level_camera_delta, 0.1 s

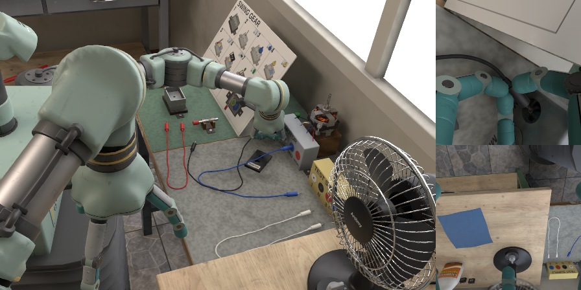R -97 484 369, -1 100 0, 24 0 97, 142, tips 0 -82 147, 71 41 147, -71 41 147. L 209 854 1070, 12 89 44, 6 -45 89, 4, tips 0 13 132, 5 -6 132, -6 -8 132. Camera 881, 4 65 76, 100 -7 0

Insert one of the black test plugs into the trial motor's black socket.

R501500500500500500500 L503499500500500500518t500477481i473518465m525518468
